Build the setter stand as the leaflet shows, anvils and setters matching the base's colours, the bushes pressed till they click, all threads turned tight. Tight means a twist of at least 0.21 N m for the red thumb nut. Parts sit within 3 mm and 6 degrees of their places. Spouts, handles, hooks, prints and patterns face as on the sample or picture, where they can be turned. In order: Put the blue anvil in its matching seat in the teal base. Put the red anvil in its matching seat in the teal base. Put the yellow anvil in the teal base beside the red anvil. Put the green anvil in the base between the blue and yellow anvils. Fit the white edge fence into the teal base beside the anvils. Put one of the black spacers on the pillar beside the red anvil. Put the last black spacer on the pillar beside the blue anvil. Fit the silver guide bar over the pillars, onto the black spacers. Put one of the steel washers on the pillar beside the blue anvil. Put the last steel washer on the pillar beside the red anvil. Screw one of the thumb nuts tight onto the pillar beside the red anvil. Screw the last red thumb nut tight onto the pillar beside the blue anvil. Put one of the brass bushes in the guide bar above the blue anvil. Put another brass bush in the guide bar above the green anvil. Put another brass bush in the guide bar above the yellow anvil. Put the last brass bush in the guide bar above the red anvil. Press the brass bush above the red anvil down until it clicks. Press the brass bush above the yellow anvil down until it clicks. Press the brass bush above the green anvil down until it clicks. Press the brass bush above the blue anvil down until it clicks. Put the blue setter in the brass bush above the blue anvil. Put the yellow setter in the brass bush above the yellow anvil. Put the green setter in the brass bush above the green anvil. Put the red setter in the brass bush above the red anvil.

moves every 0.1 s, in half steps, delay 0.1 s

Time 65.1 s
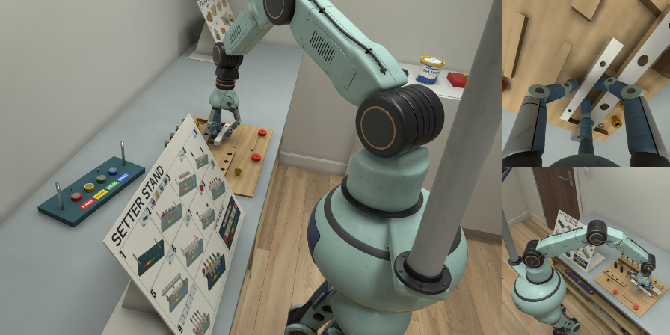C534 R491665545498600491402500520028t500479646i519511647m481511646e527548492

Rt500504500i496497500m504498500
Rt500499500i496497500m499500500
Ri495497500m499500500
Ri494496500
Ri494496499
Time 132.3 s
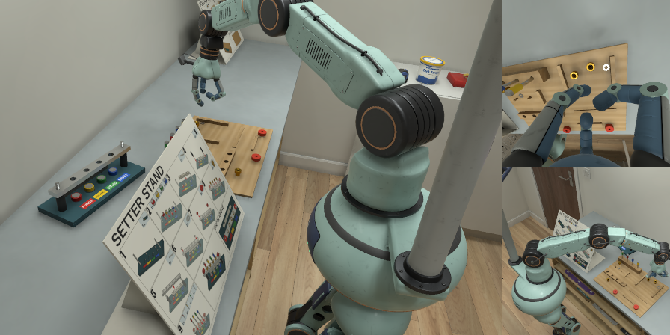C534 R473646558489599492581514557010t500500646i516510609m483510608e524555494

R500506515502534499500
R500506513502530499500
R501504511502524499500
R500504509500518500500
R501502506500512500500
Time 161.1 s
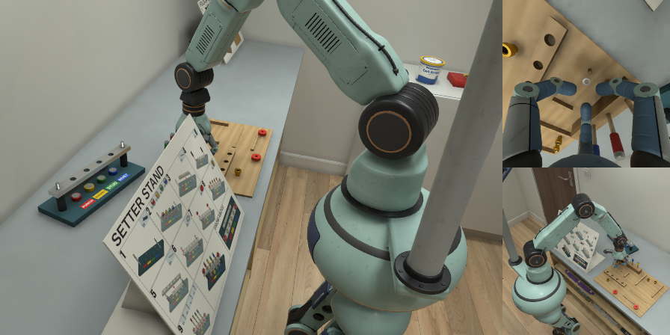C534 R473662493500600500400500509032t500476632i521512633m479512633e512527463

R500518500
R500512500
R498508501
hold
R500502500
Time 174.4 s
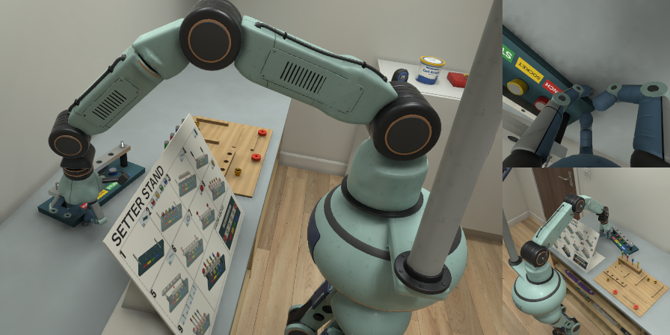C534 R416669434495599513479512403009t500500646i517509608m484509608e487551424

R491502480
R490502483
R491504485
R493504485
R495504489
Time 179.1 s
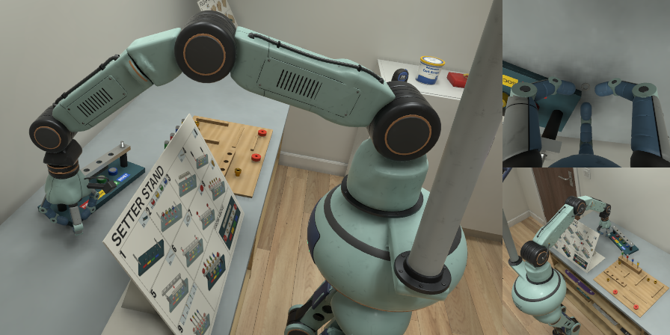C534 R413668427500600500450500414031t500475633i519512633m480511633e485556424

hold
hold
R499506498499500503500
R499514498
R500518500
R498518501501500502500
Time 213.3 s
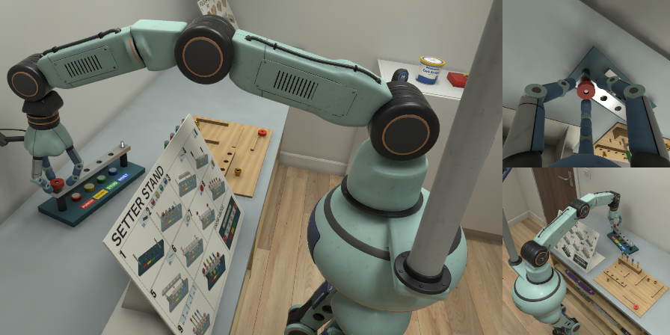C534 R400647440498600501517499599037t500473647i523513647m477513647e485559430

R500500500501398497500
R500500500500398500500
R500500500500400500500
R500500500501400497500
R500502500501398497500
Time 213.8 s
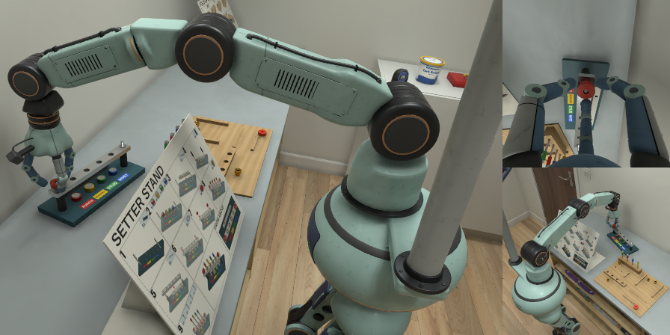C534 R400647440498600501429497570037t500473647i523513647m477513647e485559430

R500500500502398499500
R500498500502400499500
R500500500501398497500
R500502500501400497500
R500500500502398499500
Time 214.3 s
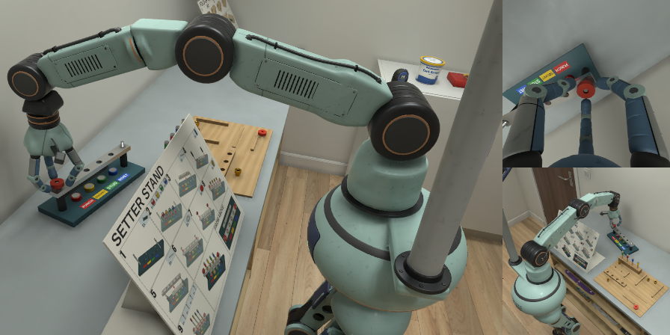C534 R400647440498600501402498482037t500473647i523513647m477513647e485559430

R500498500502400499500
R500500500501398497500
R500500500501398497500
R500500500501400497500
R500500500500398500500
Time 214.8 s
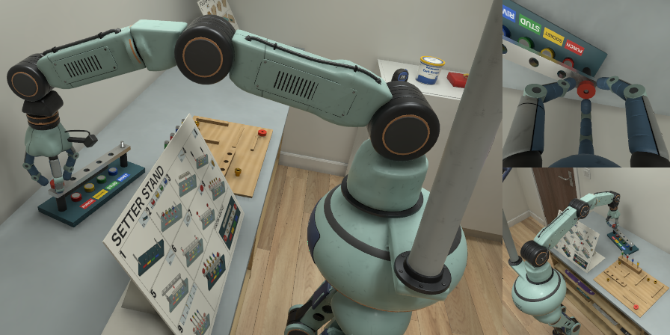C534 R400647440498600502459501409037t500473647i523513647m477513647e485559430

R500500500500400500500
R500498500502400499500
R500500500501398497500
R500500500501398497500
R500500500502402499500
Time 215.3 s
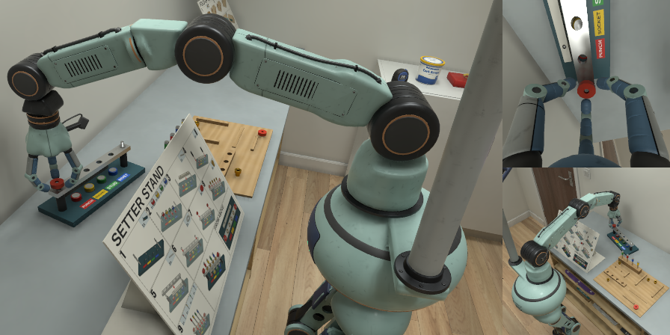C534 R400647440498600501553502415037t500473647i523513647m477513647e485559430

R500500500500414500500
R500500500500432500500
R500500500500462500500
R500500500500488500500
hold
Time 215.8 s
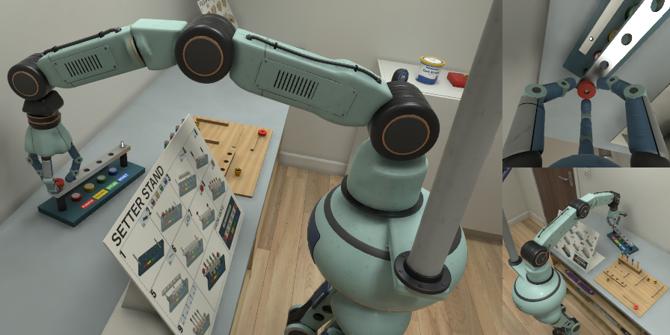C534 R400647440498600501595502468037t500473647i523513647m477513647e485559430

hold
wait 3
R500502500
hold
hold
hold
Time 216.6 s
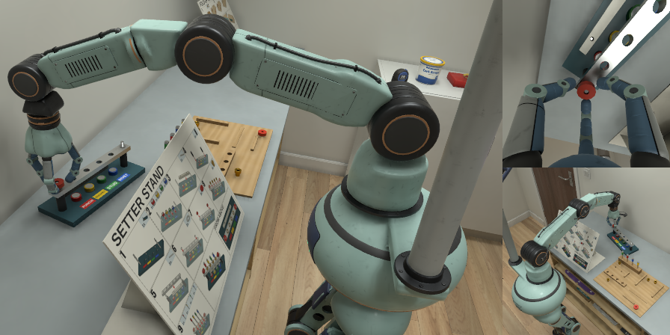C534 R400647440498600501595502469037t500473647i523513647m477513647e485559430

Rt500505500i495497500m505497500
hold
R500500500500504500500t500505500i495497500m505497500
R500500500500510500500t500505500i495497500m505497500
R500500500500526500500t500502499i497498498m504498498
R500500500500546500500t500505497i493496496m508496495
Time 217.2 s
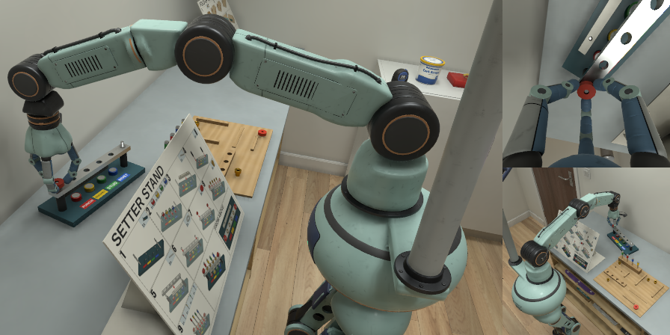C534 R400647440498600501593502462026t500479647i518510647m481511648e485559430

R500500500500572500500t500506497i491496495m509494495
R500500500501592502500
R500498500499598503500
R500498500498598501500t500507497i490496495m509494495
R500498500498602501500t500508497i489495495m510493495
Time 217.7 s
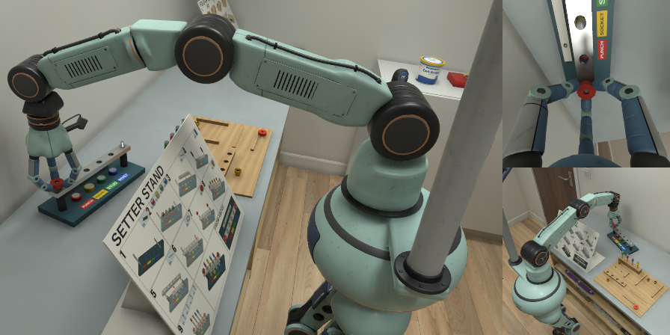C534 R400647440498600501540502408024t500480646i518509646m483510646e485559430

R500498500499602503500t500508496i488495494m511493494
R500498500499602503500i488495495
R500498500498600501500
R500498500498600501500
R500498500498602501500
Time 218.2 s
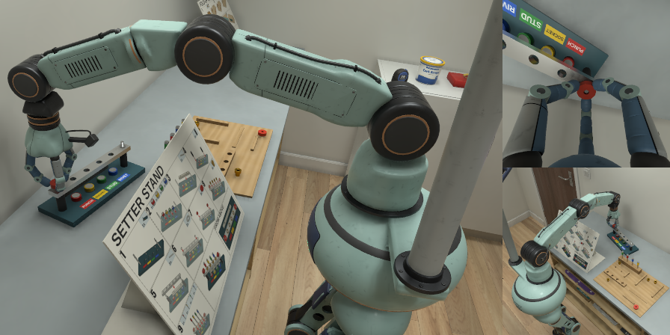C534 R400647440498600501447500415024t500480646i518509646m483510646e485559430

R500498500500600500500
R500498500501600502500
R500498500499600503500
R500498500499602503500
R500498500498600501500
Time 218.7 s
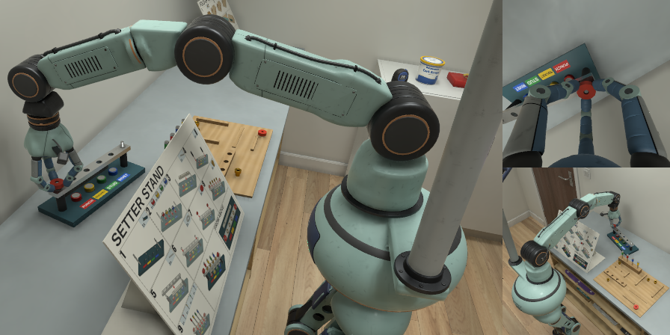C534 R400648440498600501400498495024t500480646i518509646m483510646e485559430

R499498498499600503500
R500498500499602503500
R500498500498602501500
R500498500498602501500
R500498500501602502500
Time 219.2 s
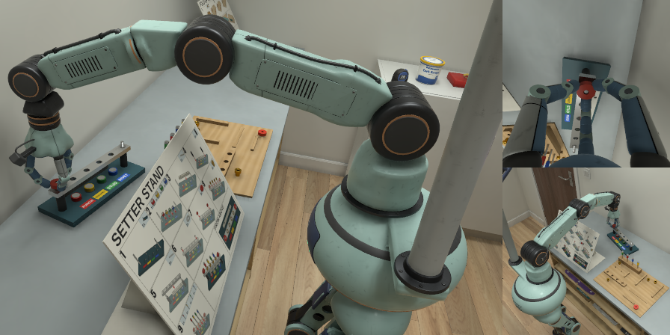C534 R401648440498600501439498579024t500480646i517509646m483510646e485560430

R499498498501600502500
R499498498499600503500
R500498500499600503500
R498498501498602501500
R498498501498602501500
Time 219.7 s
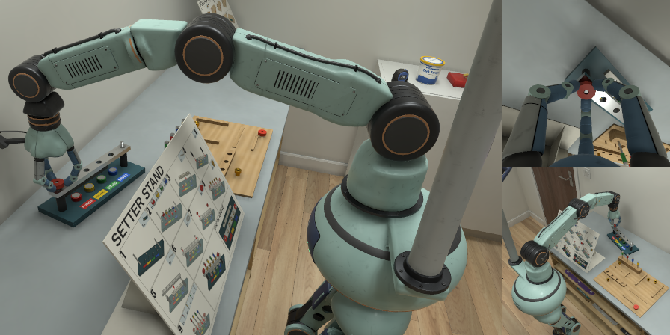C534 R401648440498600501530499596024t500480645i517509646m482510646e485559430

R500498500501602502500
R500498500501602502500
R500498500498600501500
R500498500498588501500
R500498500501566502500t500508497i488495494m510492495
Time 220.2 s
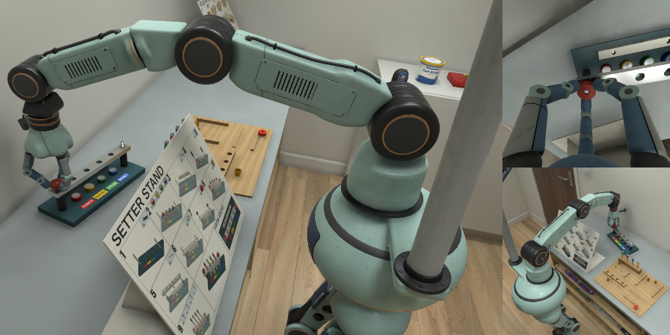C534 R400648440498600501592501539024t500480645i517510646m482510646e485560430

R500498500501538502500t500506498i490496495m509494496
Rt500505498i492497496m507495497
Rt500505498
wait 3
Rt500502499i496498498m504498498
Rt500501500i500500501m501500500
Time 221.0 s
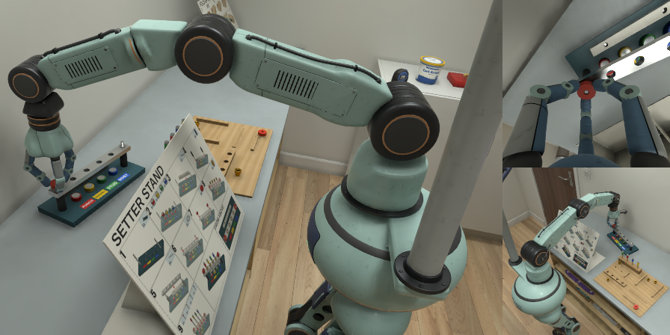C534 R400648440498600502600502508024t500480646i517510646m482510646e485559430

R500498500500496500500t500498500i502501500m498501500
R500500500500490500500t500496500i503502500m496502500
R500500500499474498500
R500500500499454498500i502501500
R500500500502430499500t500498500i502501500
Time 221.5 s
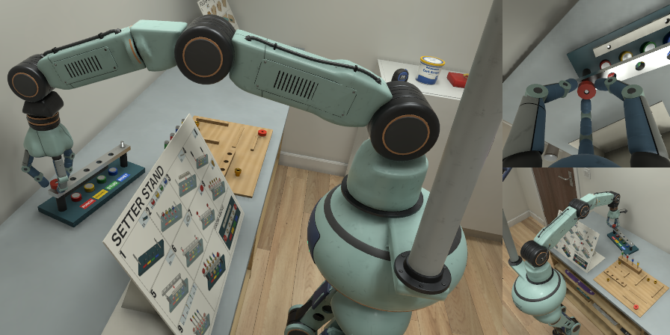C534 R400647440498600501597501523032t500476646i521512646m478512646e484560430

R502500499502410499500i502501500m499501500
R502500499501402497500
R500500500501400497500
R500500500500398500500t500499501
R500500500500400500500
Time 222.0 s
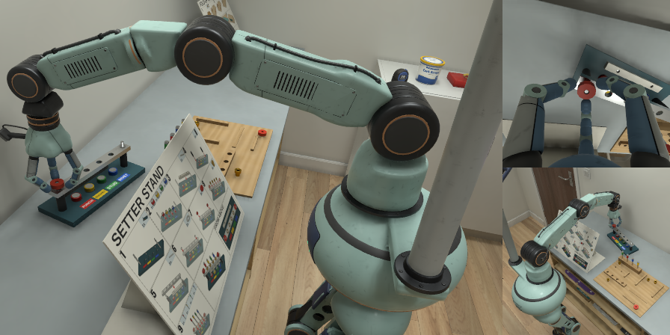C534 R401648440498600502545499589036t500474646i523513646m477513646e484560430

R500500500501398497500
R500502500501398497500
R498500501500398500500
R500498500500400500500
R500500500501400497500
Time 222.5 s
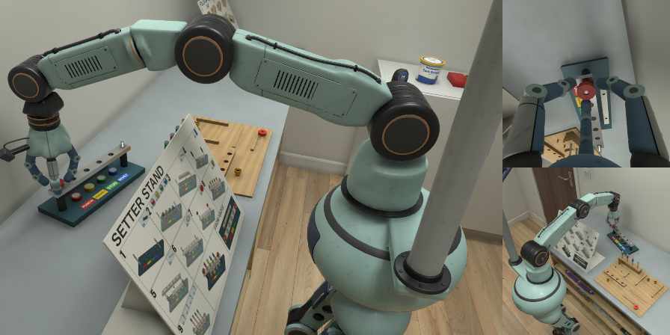C534 R400648440498600501451498587037t500473647i523513646m477513647e485559430

R500500500501400497500
R500500500502400499500
R500500500502398499500
R500500500501398497500
R500500500501400497500
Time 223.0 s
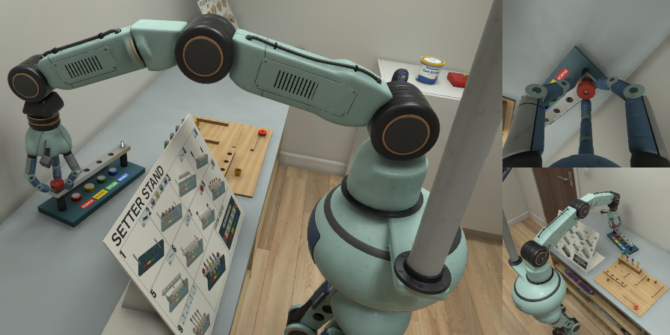C534 R401648440498600502400498510037t500473647i523513646m477513647e485559430

R500500500502400499500
R500500500500398500500
R500500500499400498500
R500500500501398497500
R500500500502398499500
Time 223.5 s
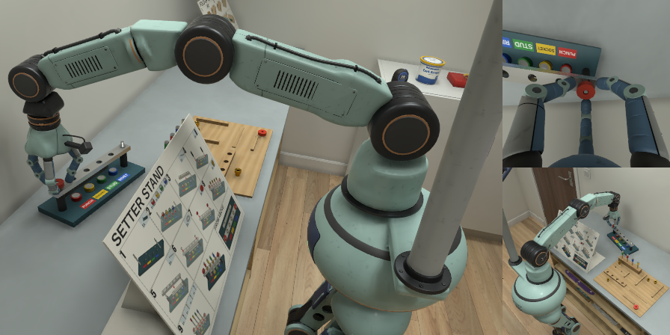C534 R401648440498600501435500424037t500473647i523513646m477513647e485559430

R500500500502400499500
R500498500502398499500
R500500500501398497500
R500500500501398497500
R500502500502398499500
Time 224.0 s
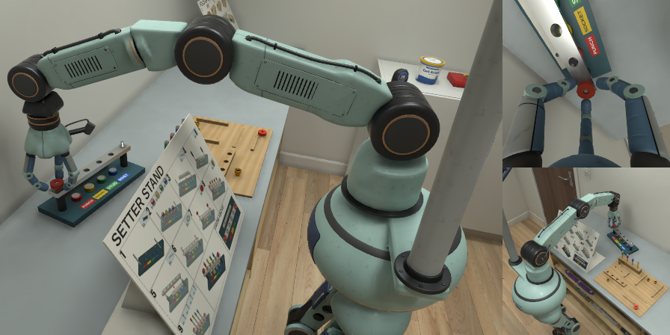C534 R400647440498600501516502401037t500473647i523513646m477513647e485560430

R500500500500400500500
R500498500502400499500
R500500500502414499500
R500500500499434498500
R500500500499462498500
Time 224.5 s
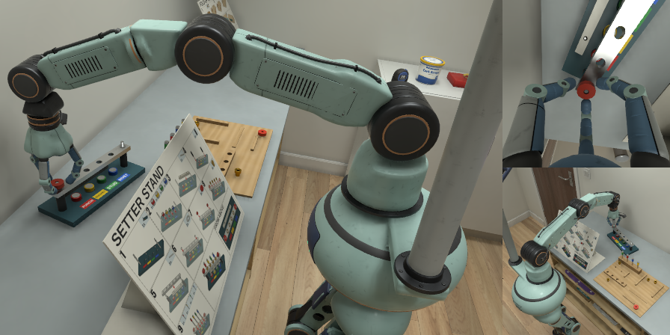C534 R401648440498600502591502459037t500473647i523513646m477513647e485559430

R500500500500486500500
hold
hold
R500500500500502500500t500506500i496498500m504498500
hold
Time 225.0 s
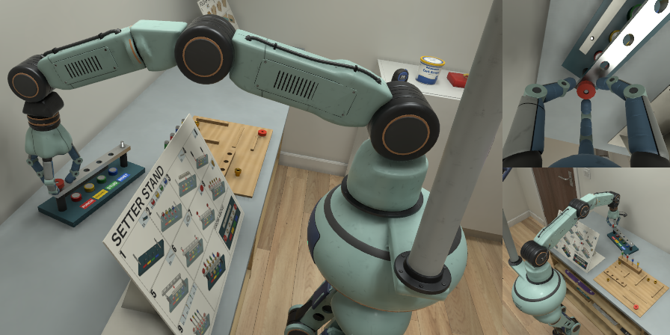C534 R401648440498600501595502470037t500473647i523513646m477513647e485559430

R500500500500504500500t500506500i496498500m504498500
R500500500500510500500t500505500i496498500m504498500
R500500500500528500500t500501499i499500500m504498500
R500500500500548500500t500504498i496498498m503498498
R500500500501572502500t500507496i492496496m506496496
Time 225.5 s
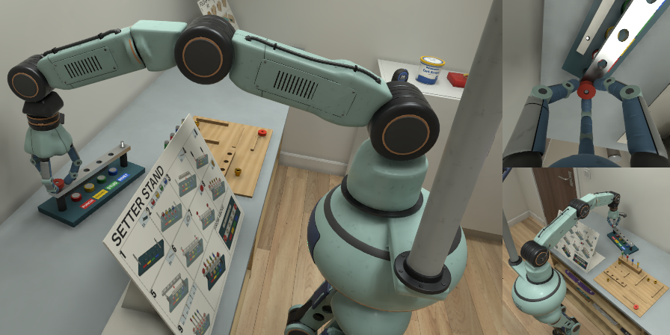C534 R400648440498600501589502454026t500479647i519511647m483511647e484560430

R500500500499590503500t500508497i491495496m506494496
R500498500498600501500t500508497m507494496
R500498500498602501500t500509497i491495496m507493496
R500498500499600503500t500510496i490494495m509492495
R500498500499602503500i489493495
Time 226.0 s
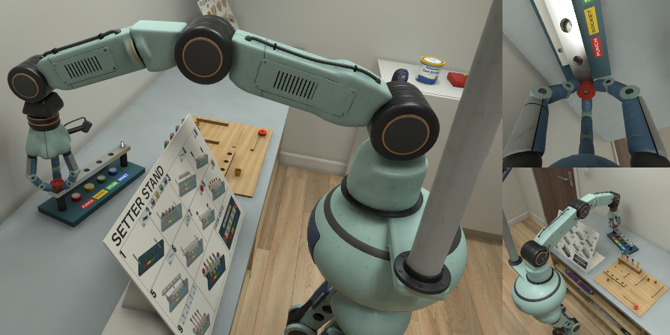C534 R400648440498600501522502402024t500480647i517510646m483511646e485560430

R500498500498602501500
R500498500498602501500
R500498500500602500500m509492495
R500498500500602500500
R500498500499600503500
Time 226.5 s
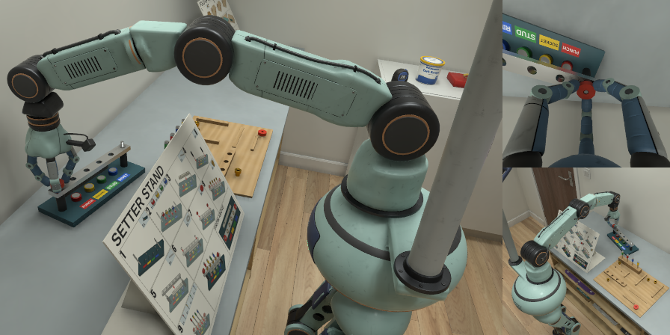C534 R400648440499600502432500426023t500480647i517510646m483511646e484560430

R502500499499602503500
R502498499499602503500
R500498500498602501500
R500498500498600501500
R500498500499602503500i491493495m509491495
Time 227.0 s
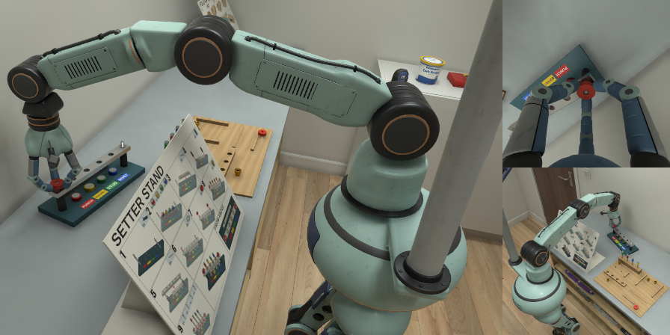C534 R400648440499600501401498514023t500480647i517510646m483511646e484560430

R500500500499602503500
R500498500499602503500
R500498500500602500500
R499500498500600500500
R499500498499602503500
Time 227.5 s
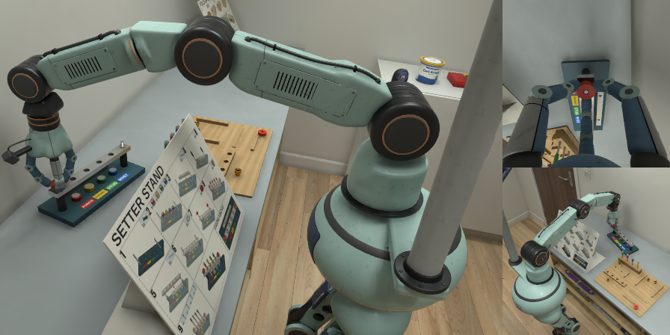C534 R400648440499600501455498589023t500480647i517510646m483510646e484560430

R502498499499602503500
R500498500499602503500
R499500498501602502500
R499498498501602502500
R499498498499602503500
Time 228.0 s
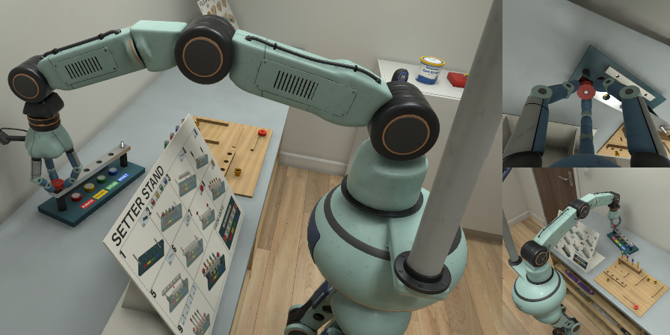C534 R401648440498600502548499588023t500481647i517510646m483510646e485560430

R499498498498602501500m508490495
R500498500498600501500
R500500500501586502500
R499498498501568502500
R499498498500540500500t500509496i492494496m506492496
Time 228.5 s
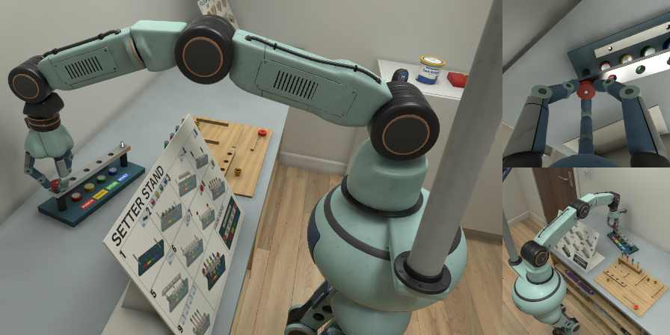C534 R401648440498600502598502519024t500480647i517510646m483510646e485559430

Rt500508497i494494497m505493497
Rt500509496i492494496m506492496
Rt500510496i491493495m508491495
Rt500508497i493494496m506493496
Rt500503499i497498499m502498499
Rt500499500i501501500m499501500
R500500500500496500500t500497500i503502500m497501500
R500500500500490500500t500495500i504502500m495502500
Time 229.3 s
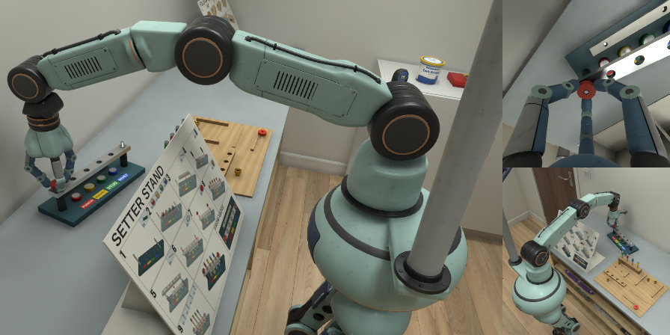C534 R401648440498600502600501507026t500480647i518511647m483511646e484560430

R501500502500474500500t500494500i505502500m495502500
R501500502500454500500t500496500i503501500
R500500500500428500500
R500500500501406497500
R500500500501396497500
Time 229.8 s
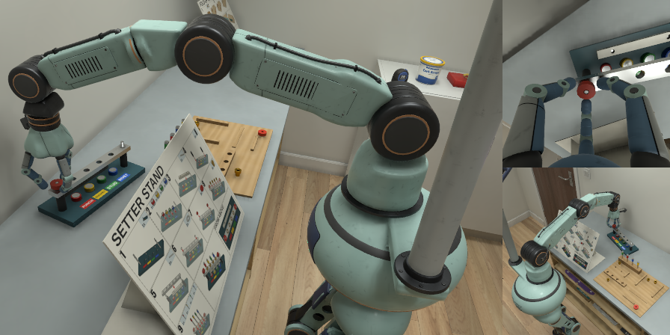C534 R401648440498600501591501542037t500473647i523514647m477513646e485559430

R500500500502394499500
R500500500500394500500
R500500500499396498500
R500500500501394497500
R500500500502396499500
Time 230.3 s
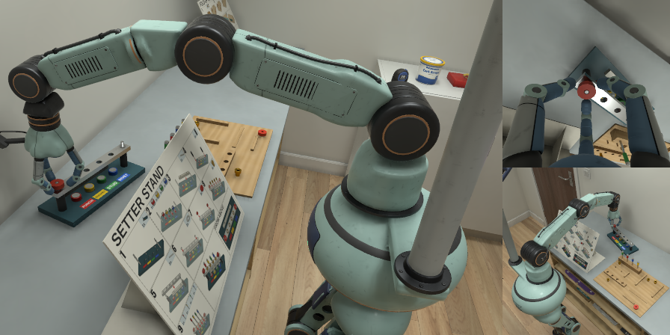C534 R401648440498600501523499597037t500473647i523513646m477513646e485559430

R500500500502396499500
R500500500501394497500
R500500500501394497500
R500500500499396498500
R500500500500396500500
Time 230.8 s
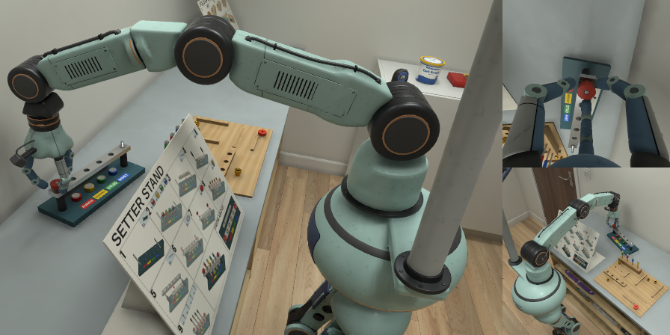C534 R401648440498600502423498564037t500473647i523513646m477513646e485560430

R500500500502394499500
R500498500502396499500
R500500500501394497500
R500500500501394497500
R500502500501396497500
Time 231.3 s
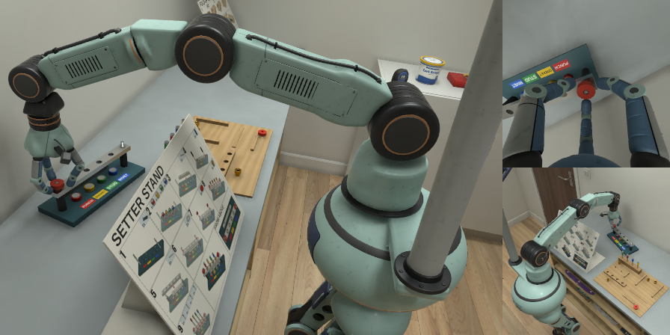C534 R401648440498600501405498469037t500473647i523513646m477513646e485559430

R500500500502396499500
R500500500502394499500
R500498500502396499500
R500500500501396497500
R500500500501394497500
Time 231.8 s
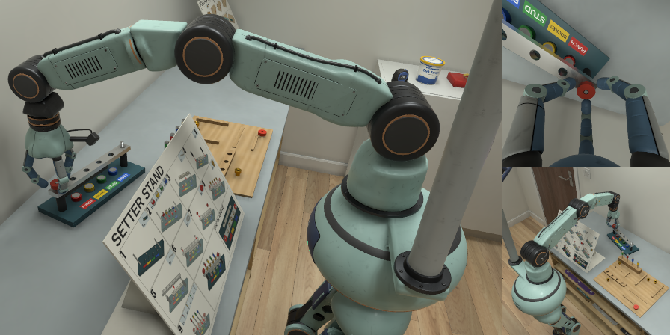C534 R401648440498600502474501403037t500473647i523513646m477513646e485559430

R500502500501398497500
R500500500500412500500
R500500500500432500500
R500498500500460500500
R500500500
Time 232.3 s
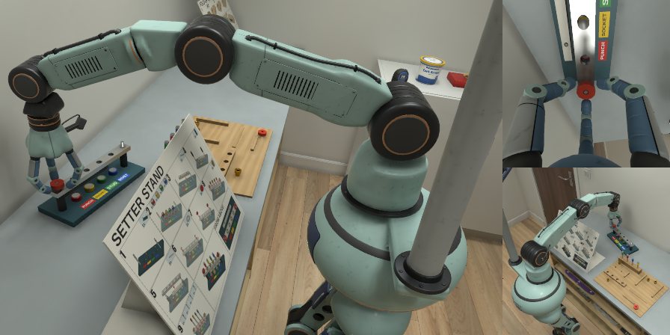C534 R401648440498600501558502418037t500473647i523513646m477513646e485559430

hold
hold
Rt500506500i496498500m508495501
hold
R500500500500504500500t500506500i496497500m504497500
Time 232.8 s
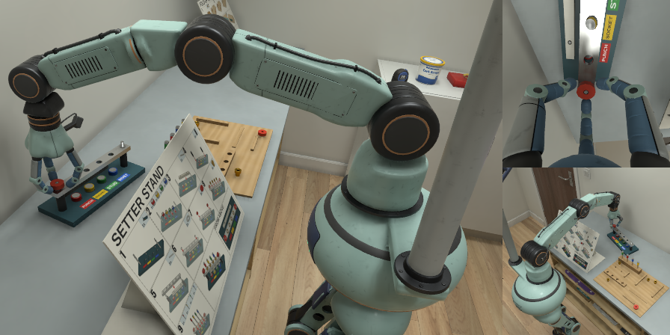C534 R401648440498600501562502422032t500476647i521513647m480512647e485559430

R500500500500510500500t500505500i496497500
R500500500500526500500t500501499i496497500
R500500500500546500500t500505498i496498498m507496497
R500502500500570500500t500510495i489494494m514492493
R500500500498586501500t500515493i484492491m519489490
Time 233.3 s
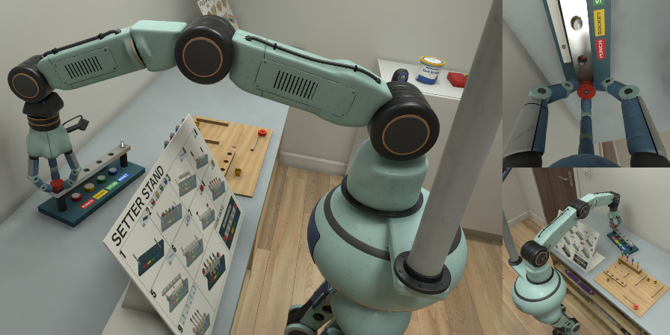C534 R400648440498600501539502408025t500479647i518510647m482510647e485560430

R502500499499594503500t500515493i483491491
R502500499501596502500t500516492i481490489m520489489
R502498499500594500500t500517492i479489488m522488487
R502498499498594501500t500518491i479489487m523487486
R502500499498594501500
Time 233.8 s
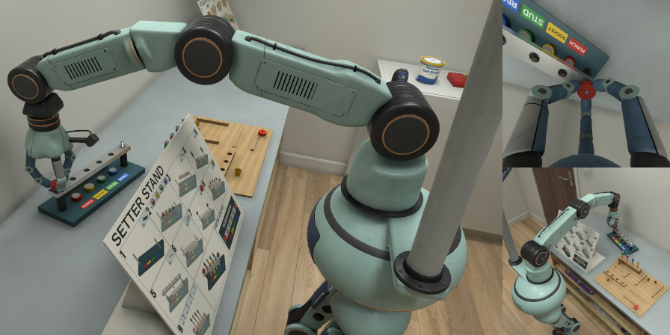C534 R400648440498600502461501408023t500481646i517510646m483509646e484560430

R502498499498592501500i479488487
R501498497499594503500
R499498498499596503500
R499498498498594501500
R499498498498594501500
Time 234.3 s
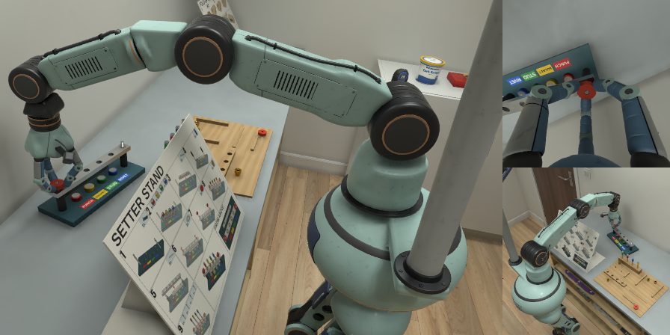C534 R401648440498600502403499474022t500481646i517510646m484509646e485559430

R499498498499588503500
R499498498501580502500
R499498498500574500500
R499498498499570503500
R499498498499564503500
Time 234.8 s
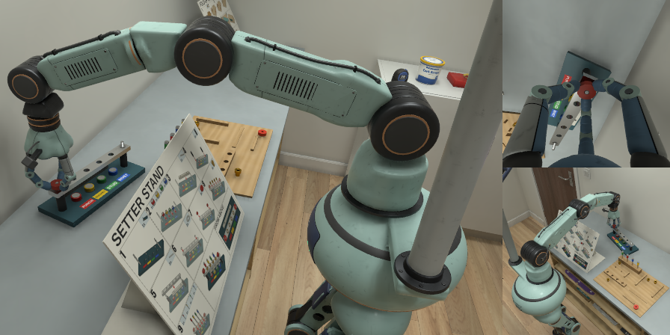C534 R401648440499600502418498557022t500481646i517510646m484509646e484560430

R499498498498558501500
R498498501498554501500
R498498501501548502500
R500498500501544502500m523488487
R497498499501542502500
